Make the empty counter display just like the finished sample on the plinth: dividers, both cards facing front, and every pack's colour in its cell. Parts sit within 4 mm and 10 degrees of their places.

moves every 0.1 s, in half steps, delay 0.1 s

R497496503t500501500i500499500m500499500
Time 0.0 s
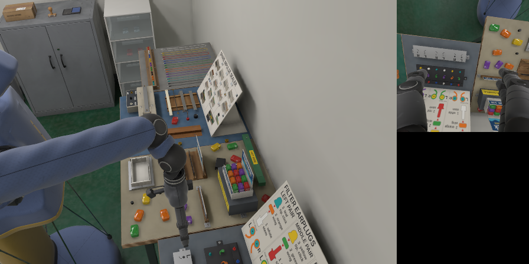C542 R477725404500600500477500597152t500408677i515590678m485590678e389609341

Rt500509500i500491500m500491500
R499492501t500512500i500488500m500488500
Rt500511499i500489499m500489499
R496494501t500508499i500490499m500490499
Rt500506500i500489500m500489500
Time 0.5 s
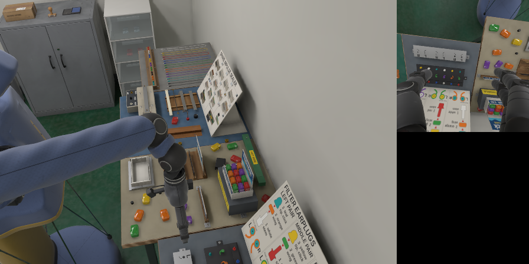C542 R477724404500600500477500597135t500420677i515578678m485578678e389609341

Rt500506500i500488500m500488500
Rt500506500i500488500m500488500
Rt500507500i500488500m500488500
Rt500508500i500488500m500488500
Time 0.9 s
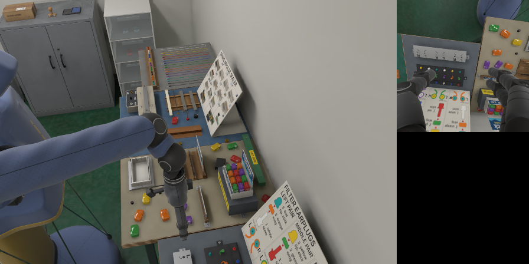C542 R477724404500600500477500597116t500427677i515566678m485566678e389609341

R496494504t500509500i500488500m500488500
Rt500509500i500488500m500488500
Rt500509500i500488500m500488500
Rt500509500i500488500m500488500
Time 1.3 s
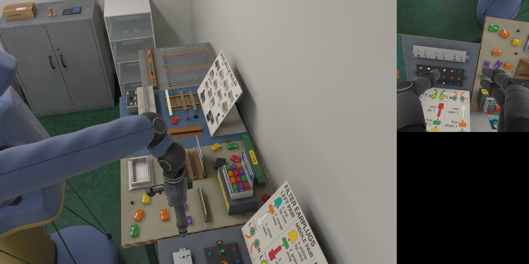C542 R477724404500600500477500597089t500438677i515549678m485549678e389609341

Rt500510500i500488500m500488500
Rt500510500i500488500m500488500
Rt500512500i500488500m500488500
Rt500512500i500488500m500488500
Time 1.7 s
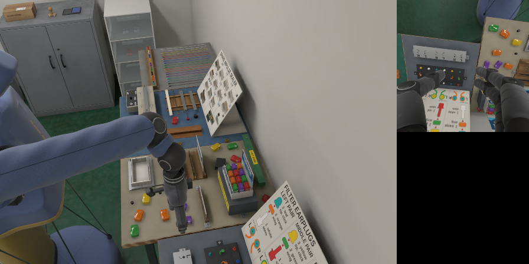C542 R477724404500600500477500597066t500449677i515537678m485537678e389609341

R497492503t500512500i500488500m500488500
R497484503t500512500i500495500m500495500e503492497
R497476503t500512500i500495500m500495500e504482496
R497472503t500513500i500496500m500496500e504476496
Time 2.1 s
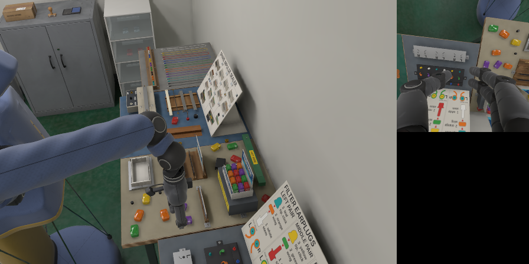C542 R477722404500600500477500597035t500465677i515522678m485522678e388608341

R497468500i500499500m500499500e504474496
R497460500t500505498i500494498m500494498e503468497
R497452503t500502500i500499500m500499500e501462499
R497446503t500504499i500497499m500497499e500460500
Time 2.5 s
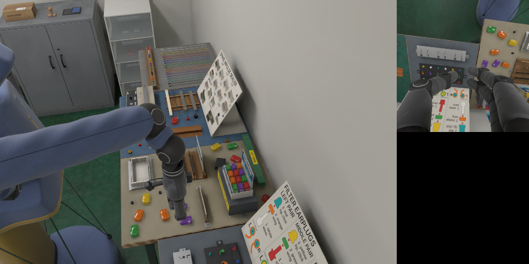C542 R477717404500600500477500597020t500477677i515519678m485519678e388600341

R497448503t500511497i500494498m500494498e500460500
R499454501t500516494i500488496m500488496e503464497
R499460501t500498501i500502501m500502501e504466496
R499460501t500493503e504466496
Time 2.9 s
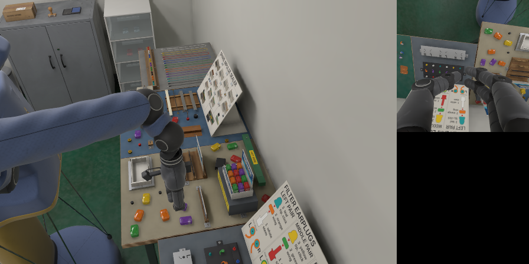C542 R477705404500600500477500597002t500488673i515512676m485512676e388591342

R496458501t500491504i500508503m500508503e503464497
R496456501e503462497
R497454503e503462497
R497456503e504464499
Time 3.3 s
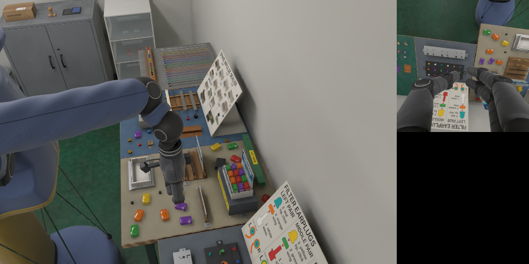C542 R477696404500600500477500597014t500481676i515517678m485517678e388582341

R497458503e503464497
R499458501e504464496
R499454501e503462497
R496456501e503464497
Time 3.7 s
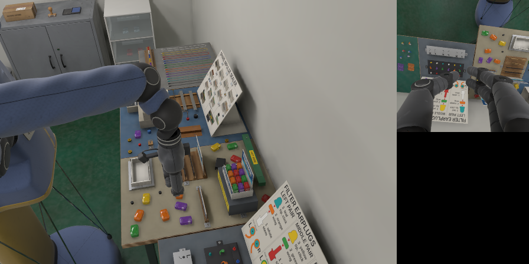C542 R477687404500600500477500597015t500481677i515518678m485518678e388573342

R496458501e503464497
R497458503e504466496
R497454503e503464497
R497456503e503464497
